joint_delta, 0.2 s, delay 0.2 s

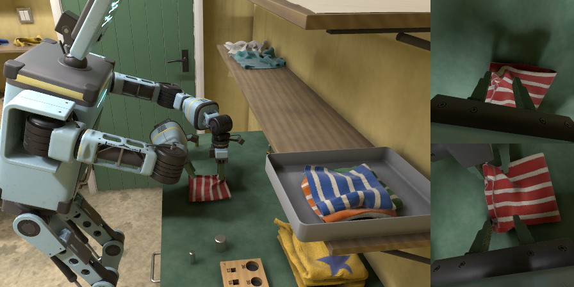R joints 92 4 -97 100 -136 93 97, 441 45 853, 44 -6 -89, 0 -100 7, 42. L joints 92 14 -84 70 -104 80 55, 553 43 840, 0 -11 -99, -2 -99 11, 42. Torso joints 452. Base. Camera 410 -1120 1600, 9 88 -47, 99 -10 0

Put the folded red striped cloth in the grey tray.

R500502503504499498502500 L504497497499498508504500 B500500500
